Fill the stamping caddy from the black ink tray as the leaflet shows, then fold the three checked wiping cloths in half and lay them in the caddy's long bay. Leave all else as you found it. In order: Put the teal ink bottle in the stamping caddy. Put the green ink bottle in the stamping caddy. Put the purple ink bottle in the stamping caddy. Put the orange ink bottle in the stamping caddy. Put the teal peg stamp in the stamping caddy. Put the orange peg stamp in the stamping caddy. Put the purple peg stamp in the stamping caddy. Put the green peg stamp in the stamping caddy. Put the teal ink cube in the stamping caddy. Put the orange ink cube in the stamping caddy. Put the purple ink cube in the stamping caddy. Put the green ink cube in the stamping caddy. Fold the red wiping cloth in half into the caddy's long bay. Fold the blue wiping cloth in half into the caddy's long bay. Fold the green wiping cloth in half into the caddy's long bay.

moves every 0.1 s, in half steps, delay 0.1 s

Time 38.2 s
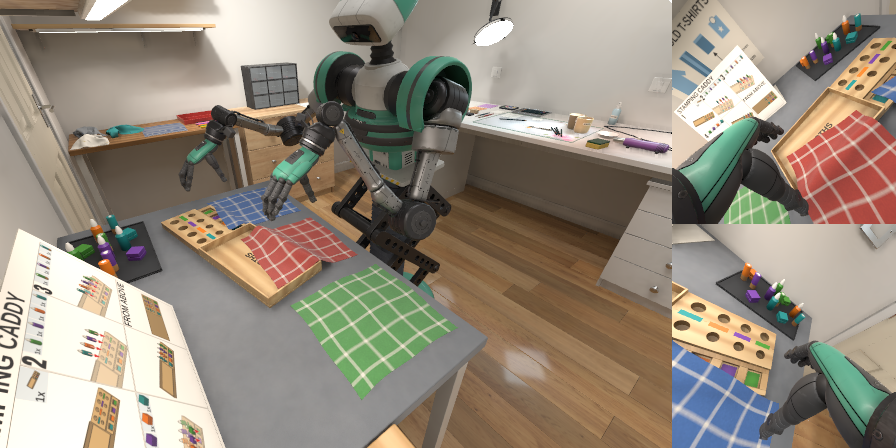C532 R394598486499600499416499445096t515488623i521606624m504606625r487607622l472604602e456580568 L473582413500600500584500554096t515512623i521394624m504394625r487393622l472396602e548599420

hold
R504500500 L504500494
R508502502 L507502484
R516504501 L512506469
R522504501 L516508455
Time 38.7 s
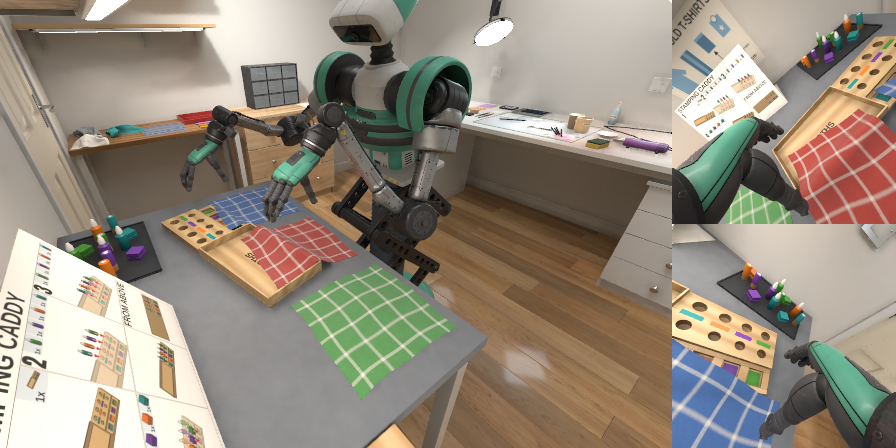C532 R395598486499600499416499445096t515488623i521606624m504606625r487607622l472604602e456580568 L474582410500600500584500554096t515512623i521394624m504394625r487393622l472396602e549599419

R528506502 L523512439
R534506504 L528514426
R540510504 L531516414
R546510503 L535516408
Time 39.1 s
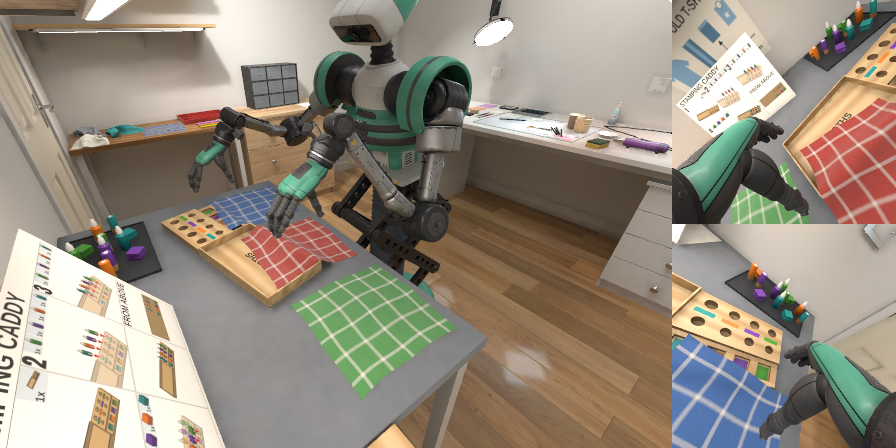C532 R402600487499600499416499445096t515488623i521606624m504606625r487607622l472604602e460581572 L480585395500600500584500554096t515512623i521394624m504394625r487393622l472396602e557599416

R550512503 L541518406
R554512505 L549516409500502500500
R554514505 L559516417500504500500
R552516505 L572514426498508500500
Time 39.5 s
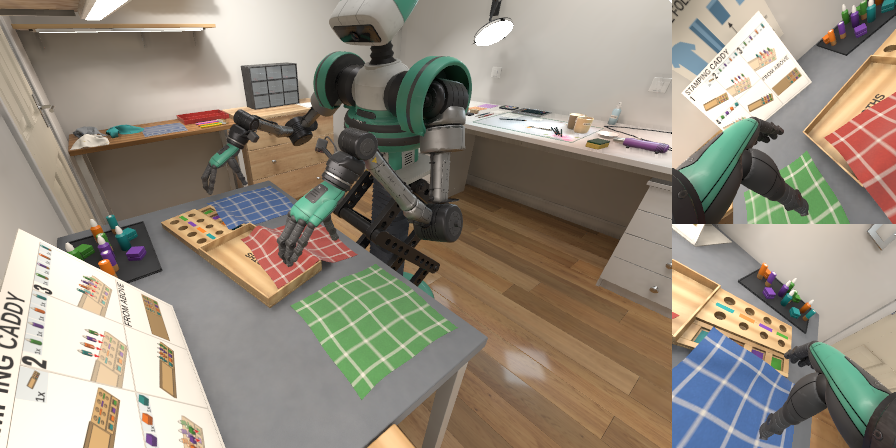C532 R413603487499600499416499445096t515488623i521606624m504606625r487607622l472604602e465582576 L489589376500600501585500552096t515512623i521394624m504394625r487393622l472396602e566598413

R546518503 L580512433498510500500
R540518504 L585510439498510500500
R532520502 L587512443500510500500e540498508
R524520503 L589512445500512500500e536496506
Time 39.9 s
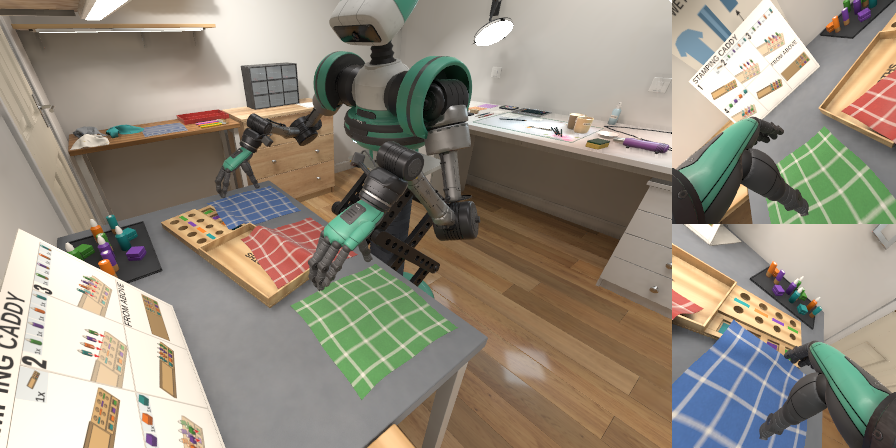C532 R421606488499600499416499445096t515488623i521606624m504606625r487607622l472604602e468583579 L504591364499600500588501547096t515512623i521394624m504394625r487393622l472396602e574597414

R518516501 L592510453500512498500e536496506
R516514501 L596508463500512498500
R516514501 L599508482500512500500
R514516503 L602504500500514500500e567488524
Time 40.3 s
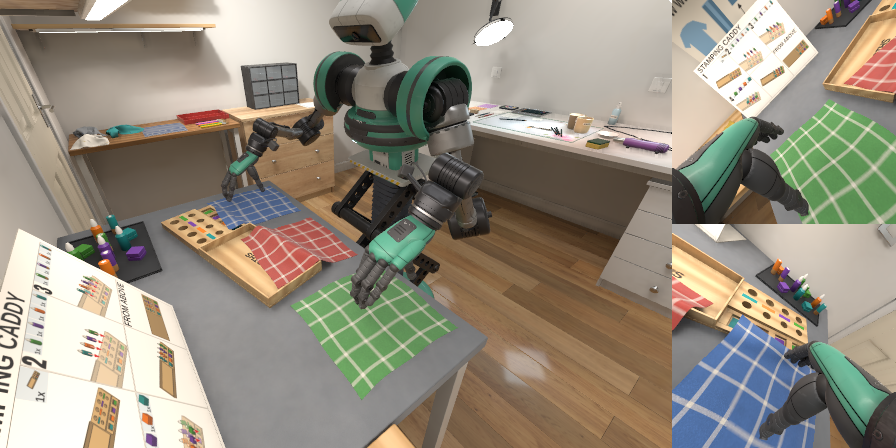C532 R425610488500600499416499445096t515488623i521606624m504606625r487607622l472604602e471584581 L523593355499600500592501539096t515512623i521394624m504394625r487393622l472396602e582597415

R510516503 L603502516500514498500e588478531
R506518502 L602500524500512498500e588474537
R504520500 L596500527502510498500e578476542
R502522500 L588500525502510500500e564478540
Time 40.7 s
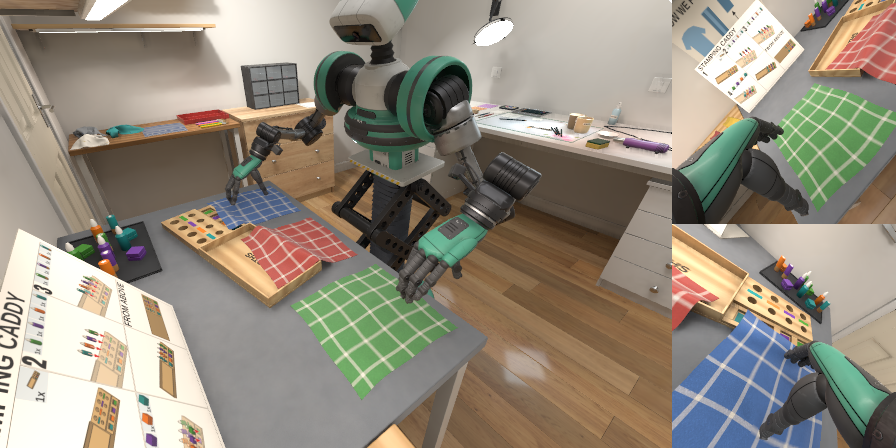C532 R427614488500600499416499445096t515488623i521606624m504606625r487607622l472604602e473584582 L547594359500600500596501529096t515512623i521394624m504394625r487393622l472396602e601592424

R500520500 L575500522502510500500e554476537
R500520502 L563500518500508500500e540480532
R500516502 L549500513500506498500e527484523
R502514500 L533500510502504498500e521486515
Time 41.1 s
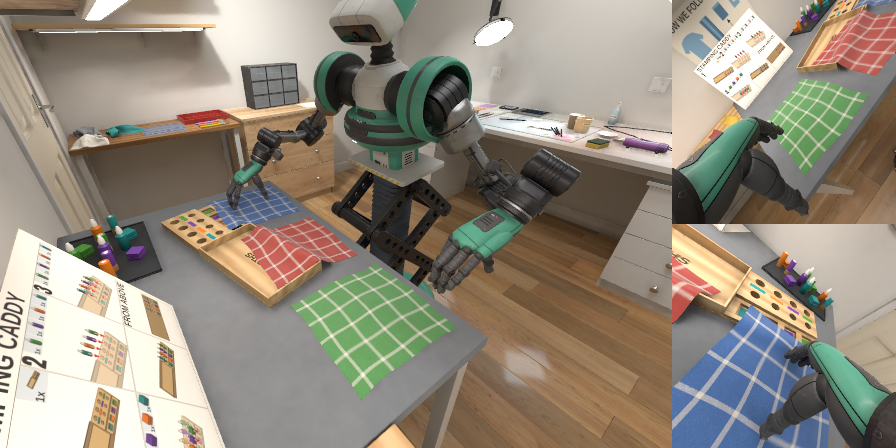C532 R427618489500600499416500445096t515488623i521606624m504606625r487607622l472604602e474585582 L560594362499600499597501524096t515512623i521394624m504394625r487393622l472396602e609589430

R500508500 L518500505e514488507
Le508494504
hold
hold
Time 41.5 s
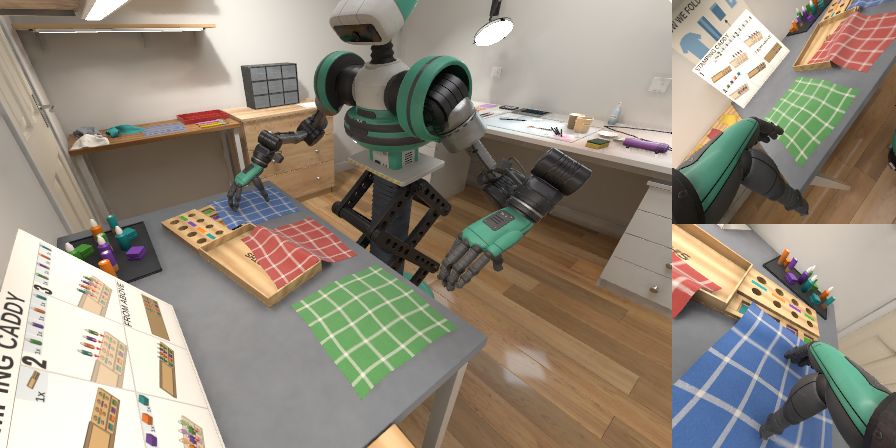C532 R427619489500600499416499445096t515488623i521606624m504606625r487607622l472604602e475585583 L563594363500600500597500523096t515512623i521394624m504394625r487393622l472396602e612587432

R500502500
R502506500
R502508500
R500506500
R500508500502500498500
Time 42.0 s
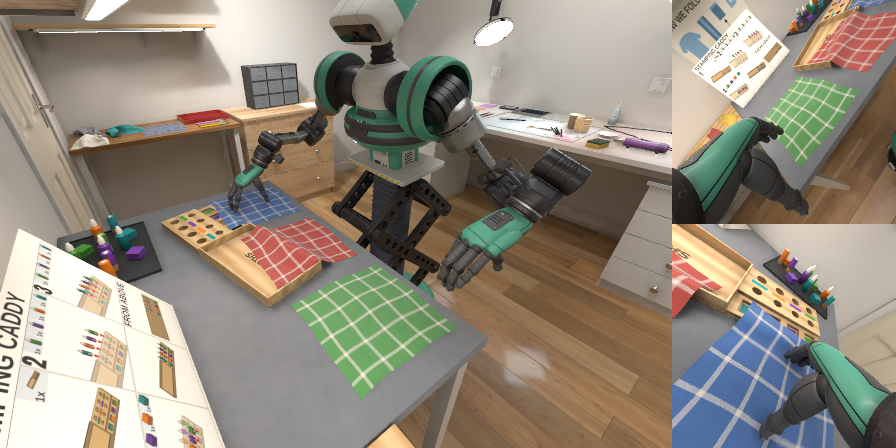C532 R427620489499600499416499445096t515488623i521606624m504607625r487607622l472604602e476585583 L563594363500600500597500522096t515512623i521394624m504394625r487393622l472396602e612587432

R500510500
hold
hold
R502508502m501500501
R504504504
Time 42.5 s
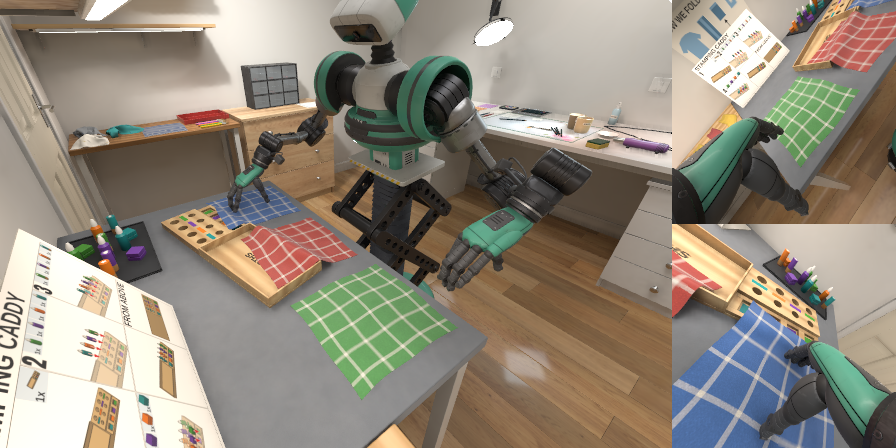C532 R427620488499600499416498445096t515488623i521606624m503606625r487607622l472604602e476585583 L563594363500600500597500522096t515512623i521394624m504394625r487393622l472396602e612587432

R508504506m501500501
R512504507
R517504511
R517504511m501495501
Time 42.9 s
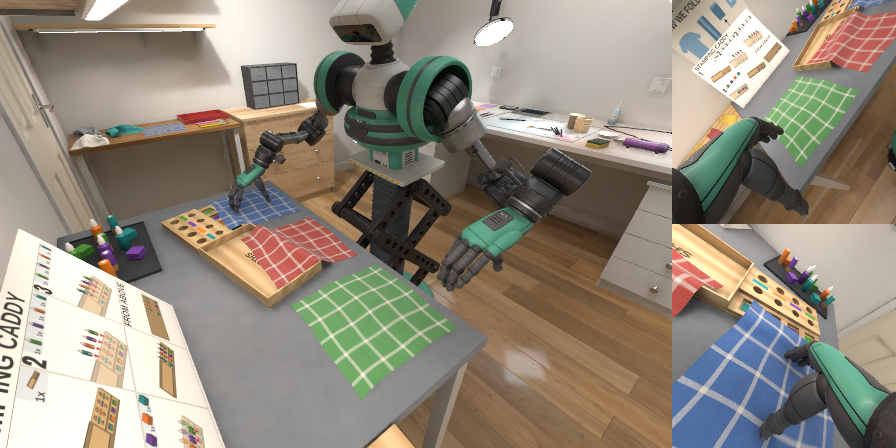C532 R428620489499600499416499445096t515488623i521606624m504610625r487607622l472604602e476585584 L563594363500600500597500523096t515512623i521394624m504394625r487393622l472396602e612587432

R517504511m501494501
R517502511m500493502
R517502513m500492502
R517504513
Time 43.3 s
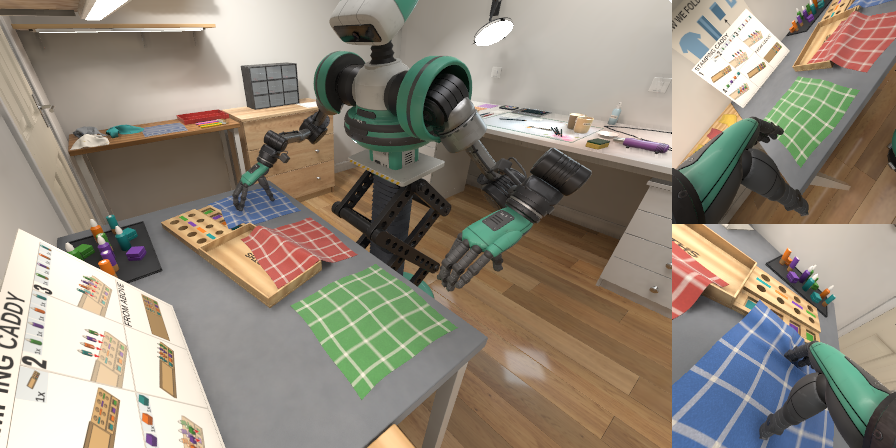C532 R431620491499600499416499445096t515488623i521606624m505610625r487607622l472604602e478583586 L563594363500600500597500523096t515512623i521394624m504394625r487393622l472396602e612587432

R517504513m500493501
R517504511m500492501
R517504511
R517504511
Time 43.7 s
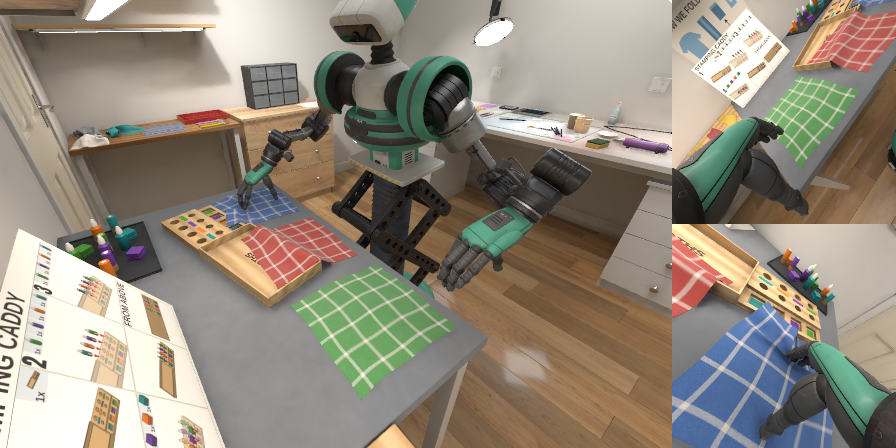C532 R435620493499600499416499445096t515488623i521606624m505607625r487607622l472604602e481581589 L563594363500600500597500522096t515512623i521394624m504394625r487393622l472396602e612587432

R517504513m499493501
R517504513
R517504511
R515504511
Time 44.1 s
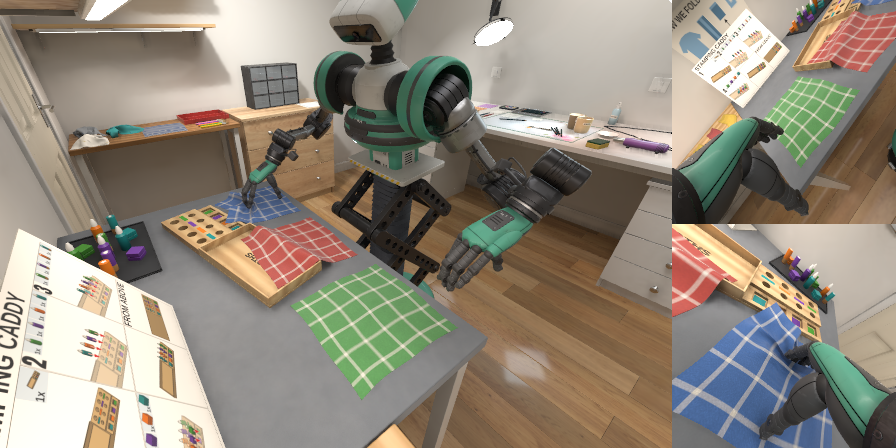C532 R438620496499600499416499445096t515488623i521606624m504606625r487607622l472604602e483580592 L563594363500600500597500522096t515512623i521394624m504394625r487393622l472396602e612587432

Rm500495501
hold
R502504502
hold
Rm501496502
R502502502
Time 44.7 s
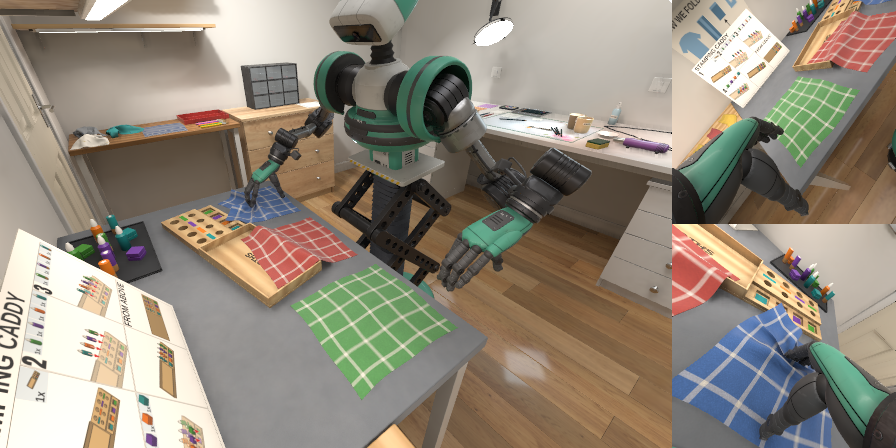C532 R439620496499600499416499445096t515488623i521606624m504606625r487607622l472604602e483579593 L563594363500600500597500522096t515512623i521394624m504394625r487393622l472396602e612587432

R500494502e490496501
R500484500e486494501
R496472498m500498500
R494466496500498500500m500503499
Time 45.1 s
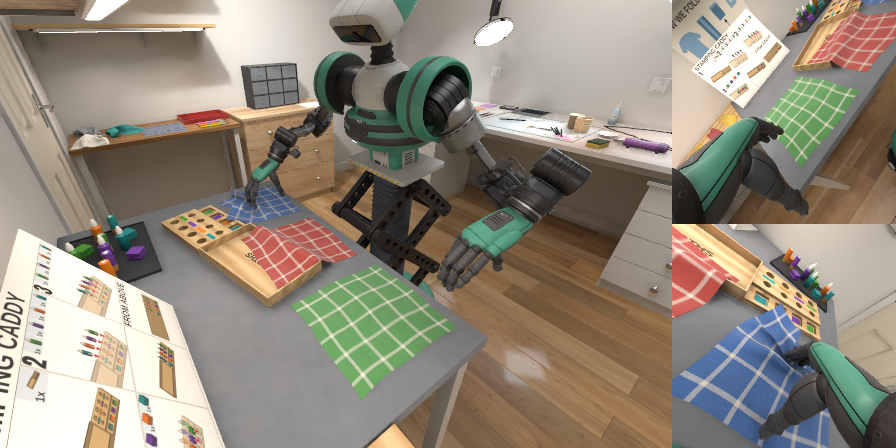C532 R439618497500600500416500445096t515488623i521606624m504602627r487607622l472604602e482578593 L563594363500600500597500522096t515512623i521394624m504394625r487393622l472396602e612587432

R494470494500490500500m500504498
R494476492500484500500m500504499
R491478490500480500500
R489478489500476500500
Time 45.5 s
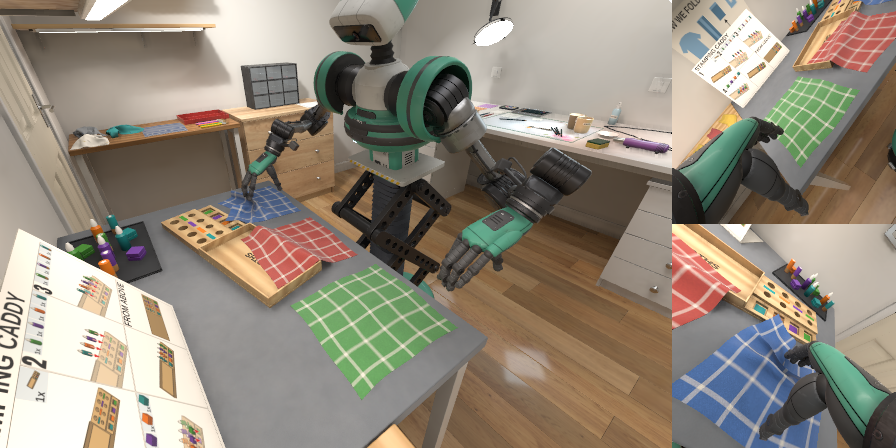C532 R438612495500600500422500437096t515488623i521606624m504606626r487607622l472604602e477576593 L563594363500600500597500522096t515512623i521394624m504394625r487393622l472396602e612587432

R489478489500474500500
R491480490500474500500
R498486494498474500500
R504494496498472498500
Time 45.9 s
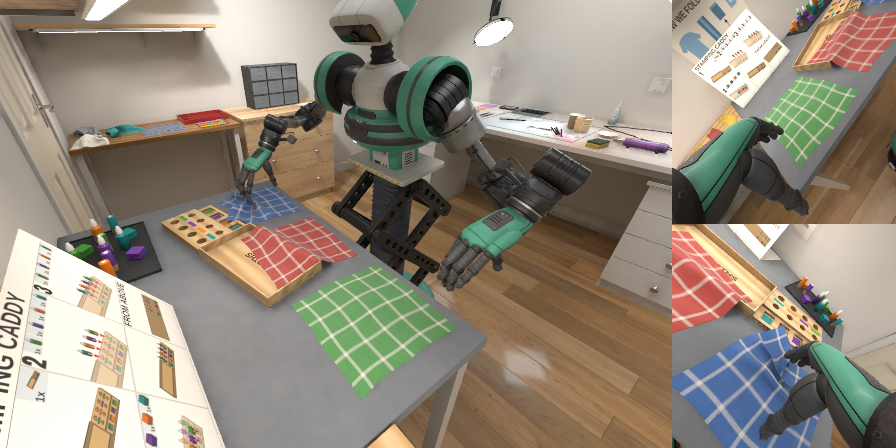C532 R436608493500600500435500424096t515488623i521606624m504606626r487607622l472604602e473571594 L563594363500600500597500522096t515512623i521394624m504394625r487393622l472396602e612587432

R510500499500468500500
R512502499500464500500
R512502499500462500500
R510502499500462498500
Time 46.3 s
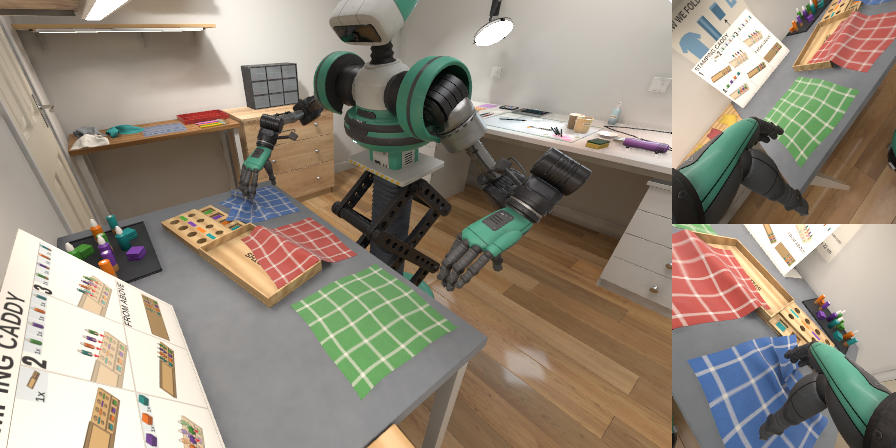C532 R438608493500600500453500412096t515488623i521606624m504606626r487607622l472604602e471567596 L563594363500600500597500522096t515512623i521394624m504394625r487393622l472396602e612587432

R510502499500464498500
R512500499498464500500
R512500499498464500500
R512502499500462500500
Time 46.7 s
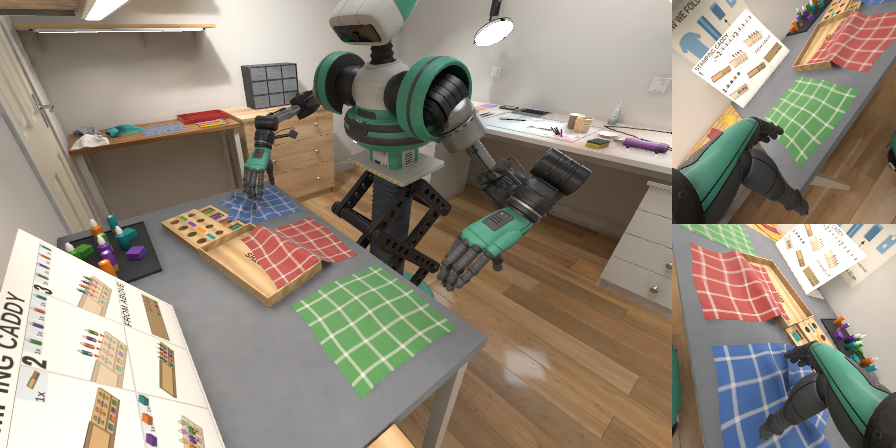C532 R441608493500600500478500402096t515488623i521606624m504606626r487607622l472604602e468561597 L563594363500600500597500522096t515512623i521394624m504394625r487393622l472396602e612587432

R510502497500462500500
R512502497500462498500
R512502499500464498500
R512502499500464500500
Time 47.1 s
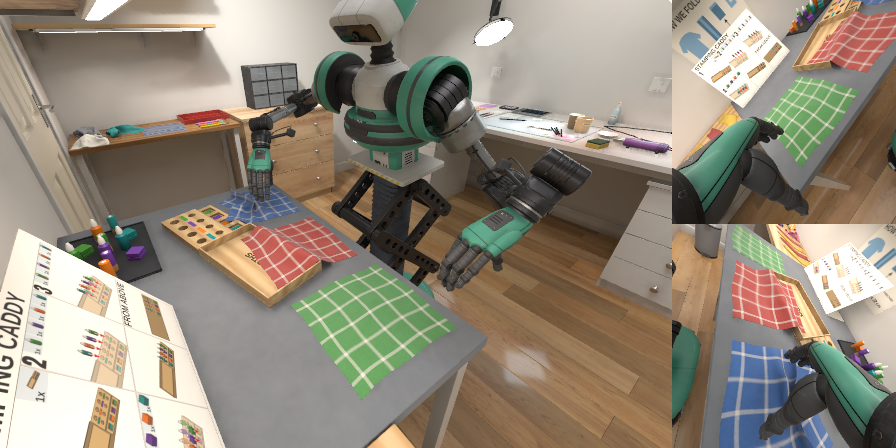C532 R443609492500600500506500400096t515488623i521606624m504606626r487607622l472604602e465559596 L563594363500600500597500522096t515512623i521394624m504394625r487393622l472396602e612587432

R512502499500462500500
R512500499500462500500
R512500499500464498500
R512502499500466498500
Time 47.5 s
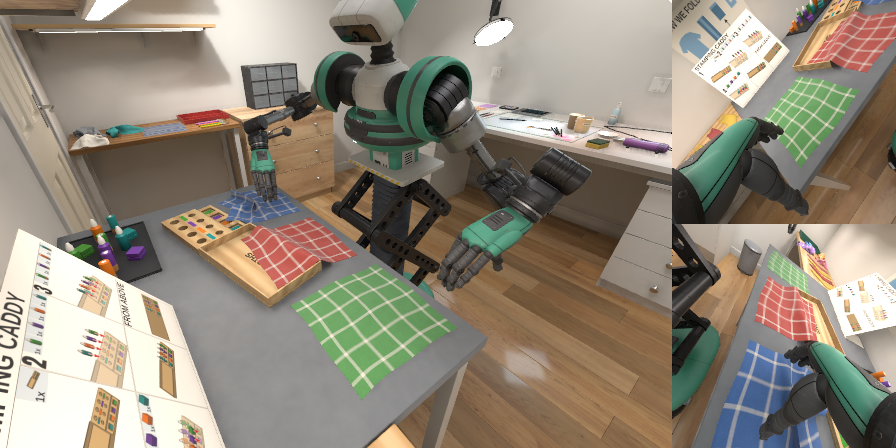C532 R445609492500600500532500405096t515488623i521606624m504606626r487607622l472604602e463562593 L563594363500600500597500522096t515512623i521394624m504394625r487393622l472396602e612587432

R512512499498470500500
R512522501498476500500
R510530501498482498500
R508530502498488498500
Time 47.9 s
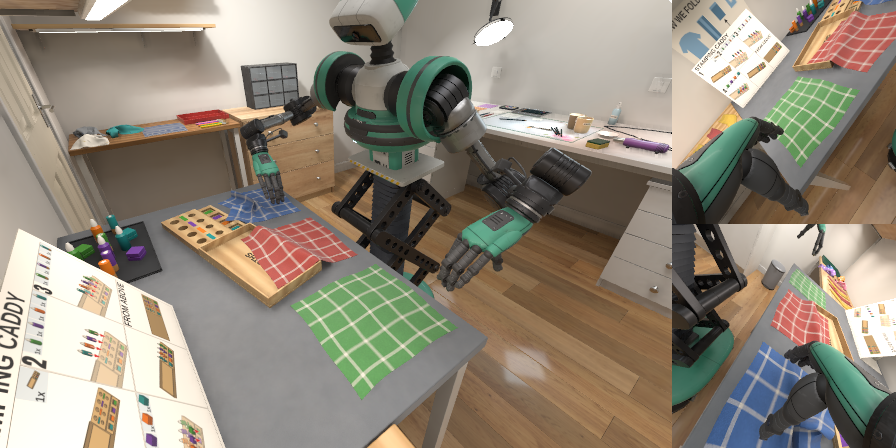C532 R448613492500600499551499414096t515488623i521606624m504606626r487607622l472604602e463567590 L563594363500600500597500522096t515512623i521394624m504394625r487393622l472396602e612587432

R506526502500492498500
R504520502
R500518500
R500518500
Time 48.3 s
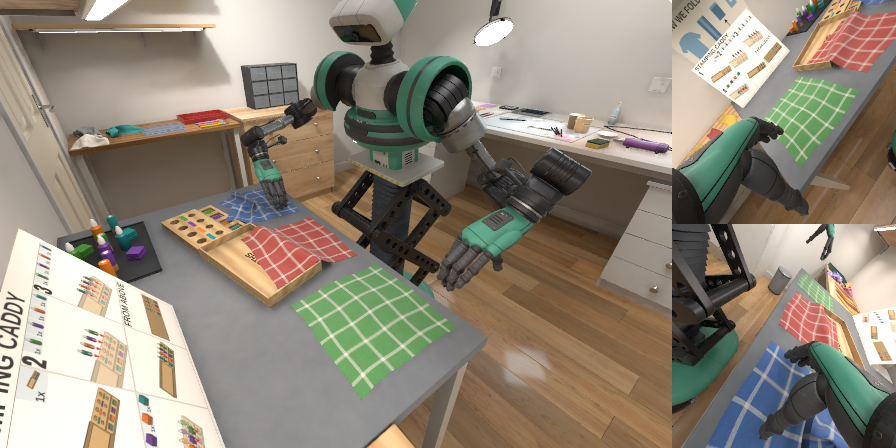C532 R449617492501600498554498416096t515488623i521606624m504606626r487607622l472604602e463568589 L563594363500600500597500522096t515512623i521394624m504394625r487393622l472396602e612587432

R500518500
R500516500
hold
hold
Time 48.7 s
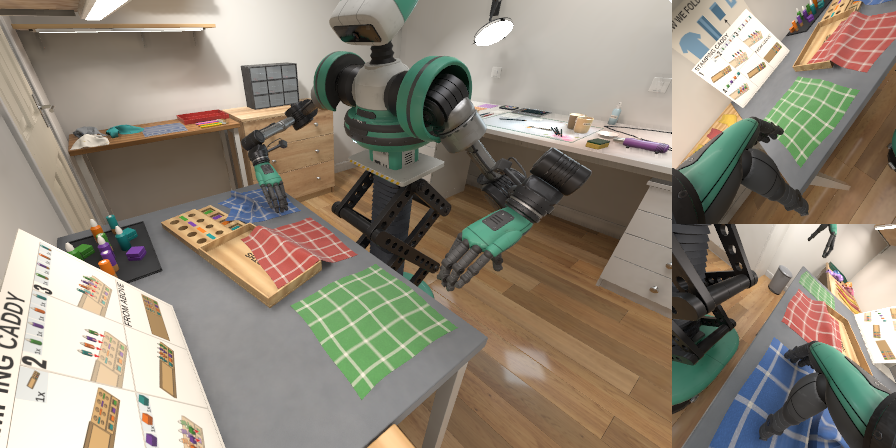C532 R449620492501600498554498416096t515487623i521606624m505606625r487607622l472604602e464570589 L563594363500600500597500522096t515512623i521394624m504394625r487393622l472396602e612587432

Rm499500500
hold
R500504502
R506504506
R513504509
R517504511t501501500
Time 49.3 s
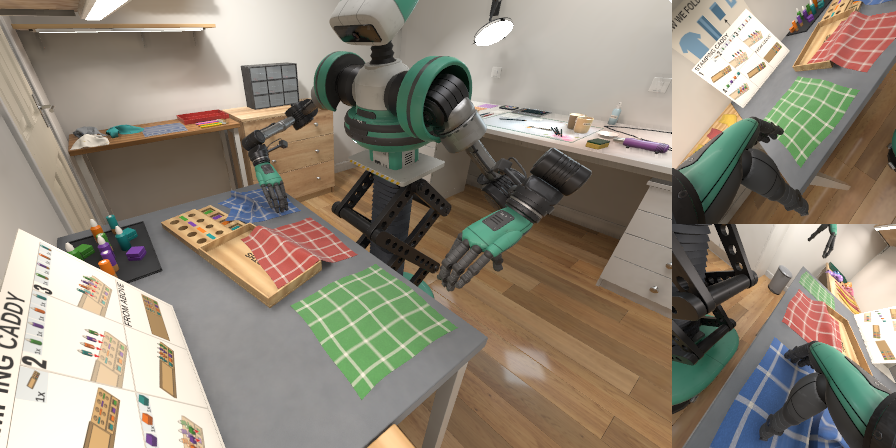C532 R449620493501600498554498416096t514487623i521606624m503606625r487607622l472604602e464569589 L563594363500600500597500523096t515512623i521394624m504394625r487393622l472396602e612587432

R519504513
R519504513t502501501
R521504515m502499501
R521504513t503501501
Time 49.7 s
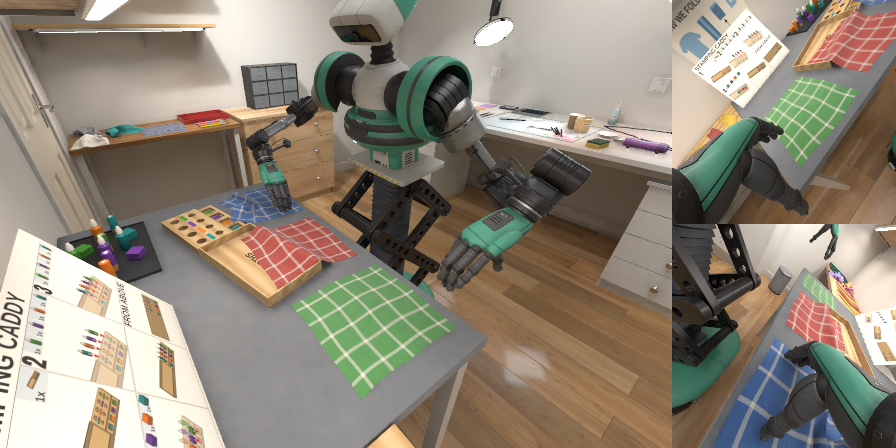C532 R452621495501600498554498416096t513487623i521606624m502607625r487607622l472604602e465566592 L563594363500600500597500523096t515512623i521394624m504394625r487393622l472396602e612587432

R519504513m503498501
R519504515t504501501
R519504515
R521504515
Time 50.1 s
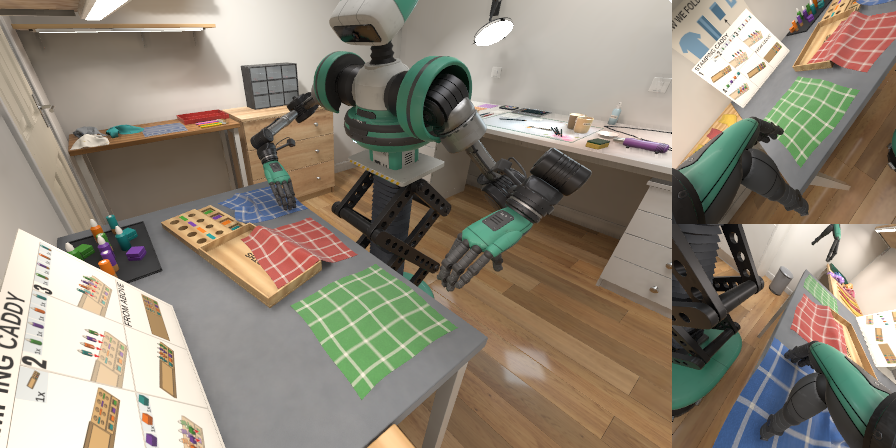C532 R456621497501600498554498416096t515488623i521606624m504607625r487607622l472604602e466562595 L563594363500600500597500522096t515512623i521394624m504394625r487393622l472396602e612587432

R519504513
R519504513m502497501
R517504513
R513504509
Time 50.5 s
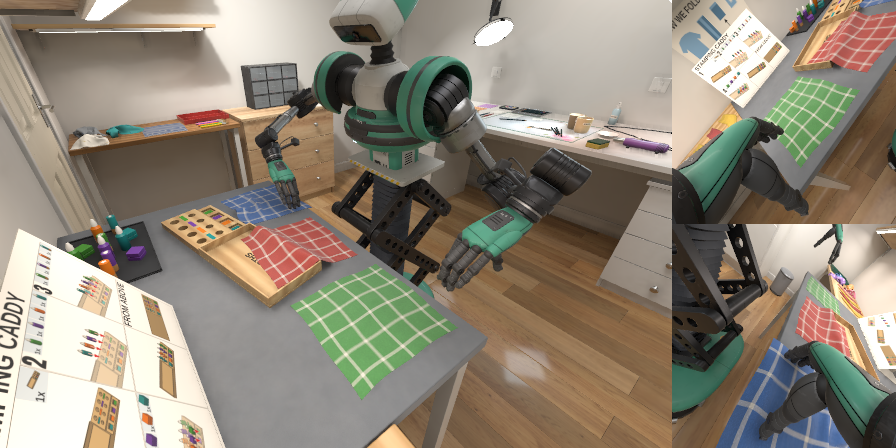C532 R460621499501600498554498416096t516488623i521606624m504607625r487607622l472604602e466557598 L563594363500600500597500522096t515512623i521394624m504394625r487393622l472396602e612587432

hold
hold
hold
hold
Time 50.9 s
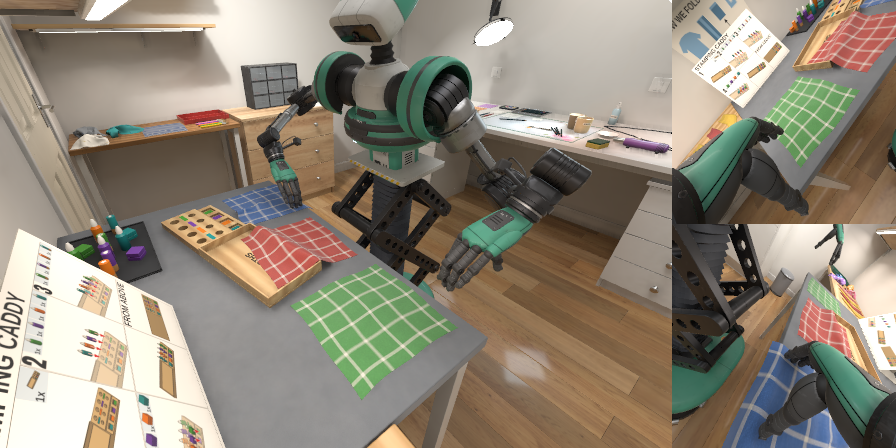C532 R460620500501600498554497416096t516488623i521606624m504606625r487607622l472604602e466557598 L563594363500600500597500522096t515512623i521394624m504394625r487393622l472396602e612587432

R502496504t501501500
R502486504
R500476502t500501500m500499500
R498470500t498499500m499501499
R494466500500502500500m498502499
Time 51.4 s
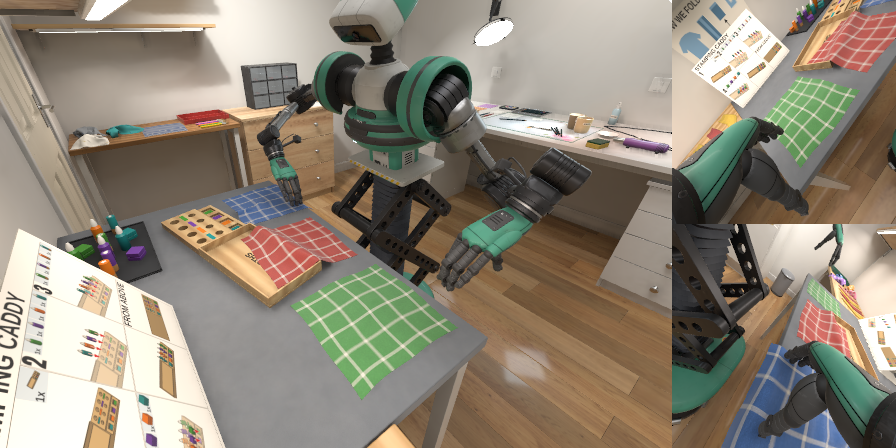C532 R461617500501600498554498416096t517489623i521606624m505604626r487607622l472604602e465553599 L563594363500600500597500522096t515512623i521394624m504394625r487393622l472396602e612587432

R488464503
R482464503500504500500
R482466503500504500500e500488502
R486472501e508510504
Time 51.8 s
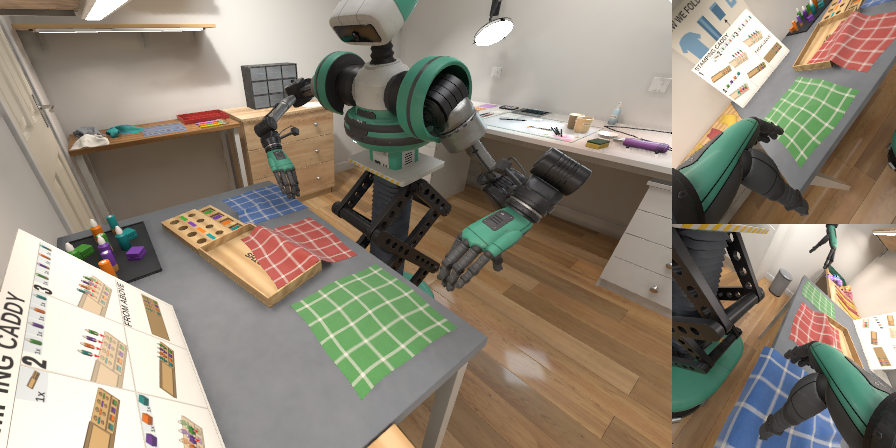C532 R458610500501600498552498415096t515488623i521606624m504606625r487607622l472604602e464547599 L563594363500600500597500522096t515512623i521394624m504394625r487393622l472396602e612587432

R490480503500502500500e510518501
Re506512500
R498498502
hold
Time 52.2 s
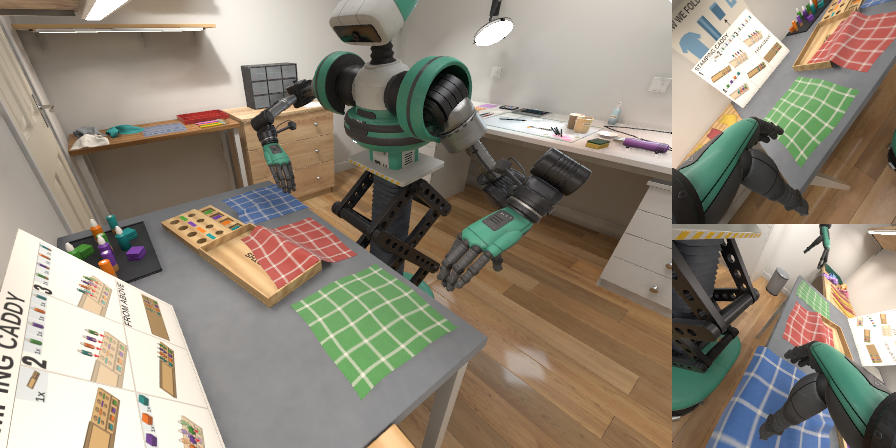C532 R456607501501600498551498414096t515488623i521606624m504606625r487607622l472604602e465550600 L563594363500600500597500523096t515512623i521394624m504394625r487393622l472396602e612587432

R500498500
R500498498
R492494496500504500500
R482490495500510500500
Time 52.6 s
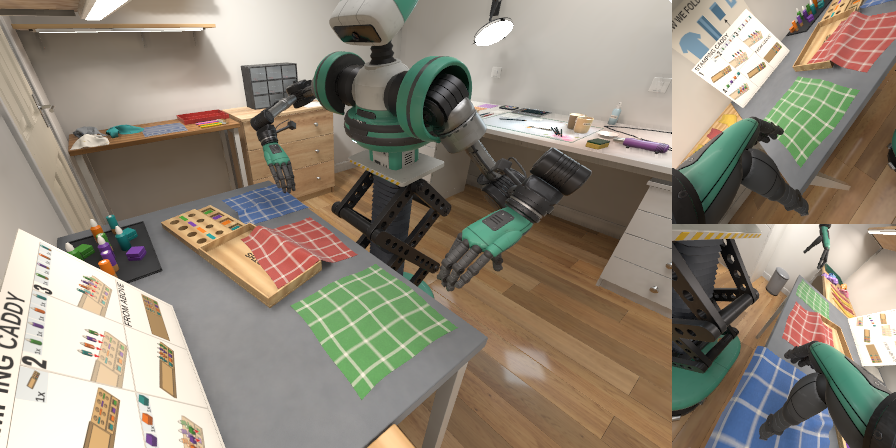C532 R456606500501600498551498414096t515488623i521606624m504606625r487607622l472604602e465550600 L563594363500600500597500522096t515512623i521394624m504394625r487393622l472396602e612587432

R469484490500514500500
R457480484502520500500
R445472479502526502500
R439468477502530502500
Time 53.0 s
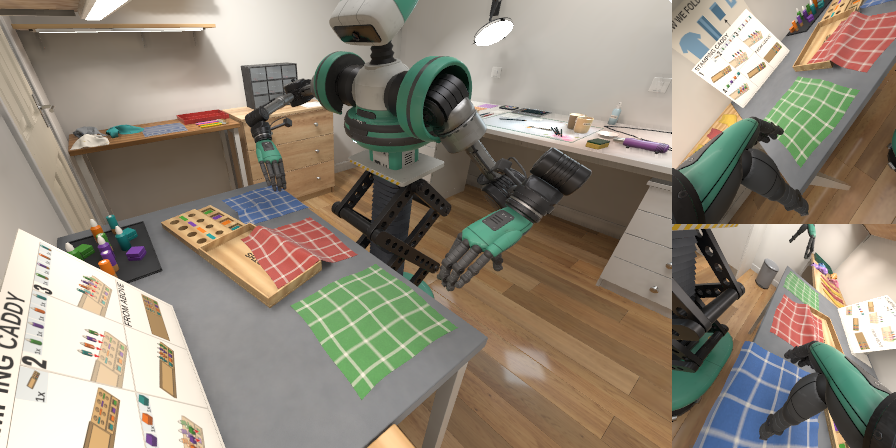C532 R449603498501600499541499409096t515488623i521606624m504606625r487607622l472604602e463548599 L563594363500600500597500522096t515512623i521394624m504394625r487393622l472396602e612587432

R439470475500532500500
R440476473500532500500
R448482471500534502500
R454488469500536502500
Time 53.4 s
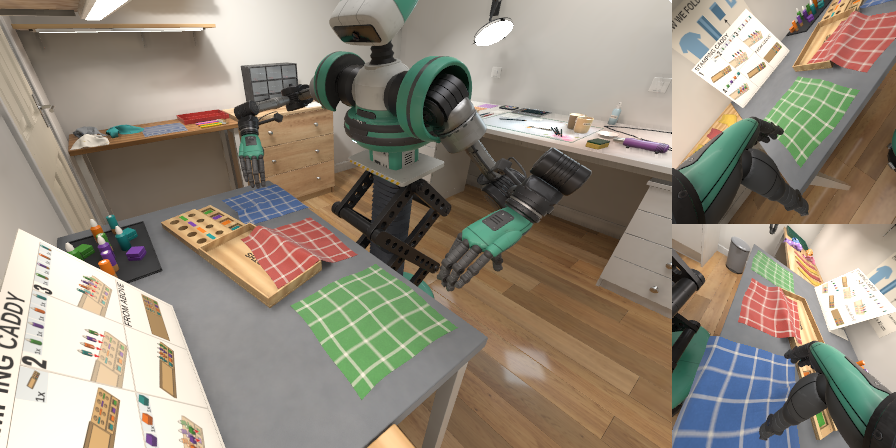C532 R436597493501600500519500402096t515488623i521606624m504606625r487607622l472604602e460553595 L563594363500600500597500522096t515512623i521394624m504394625r487393622l472396602e612587432

R458492470500538500500
R462494470500538500500
R462496470500538502500
R462496468500538502500
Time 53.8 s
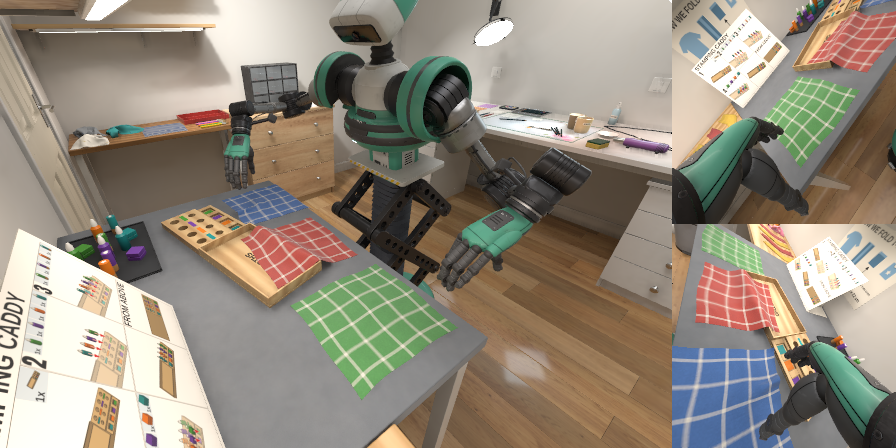C532 R426595486501600500488500401096t515488623i521606624m504606625r487607622l472604602e456561588 L563594363500600500597500522096t515512623i521394624m504394625r487393622l472396602e612587432

R462496468500538502500
R462496470500538502500
R462496470500538502500
R464496470500538500500
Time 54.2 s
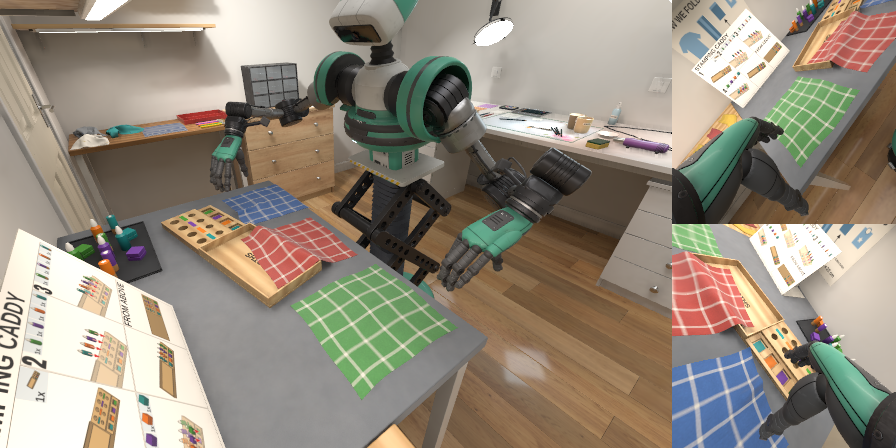C532 R418595480500600500462500408096t515488623i521606624m504606625r487607622l472604602e453567580 L563594363500600500597500522096t515512623i521394624m504394625r487393622l472396602e612587432

R464496470500536500500
R462496470500536502500
R462496468500538502500
R464496468500538502500
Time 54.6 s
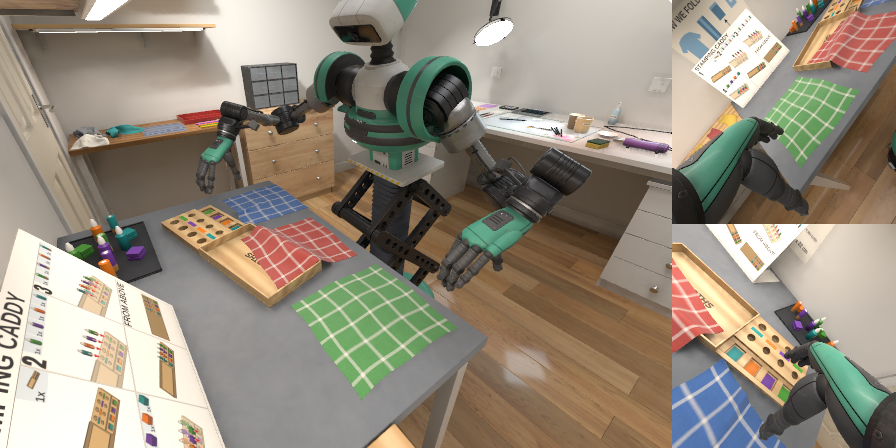C532 R411594474500600500441500419096t515488623i521606624m504606625r487607622l472604602e451570573 L563594363500600500597500522096t515512623i521394624m504394625r487393622l472396602e612587432

R464494470500538502500
R462496470500536502500
R462496470500536500500
R462496470500538500500
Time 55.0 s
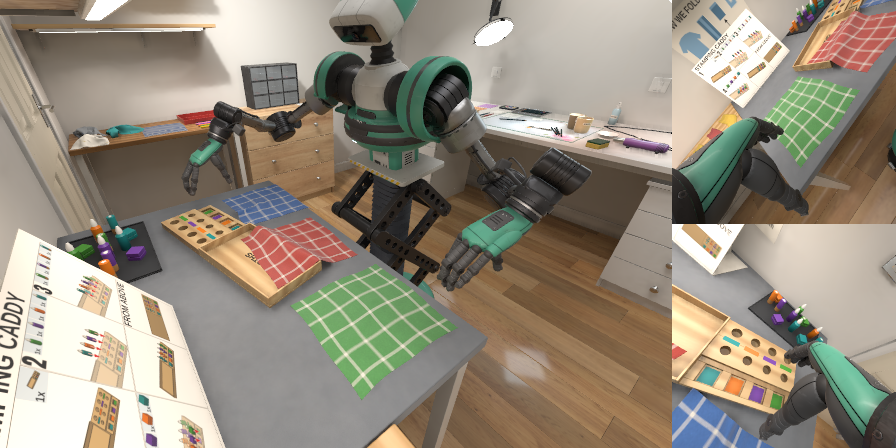C532 R404593468500600500422500438096t515488623i521606624m504606625r487607622l472604602e448574561 L563594363500600500597500522096t515512623i521394624m504394625r487393622l472396602e612587432

R462496468500538502500
R462496468500538502500
R464496470500536502500
R464496470500536502500
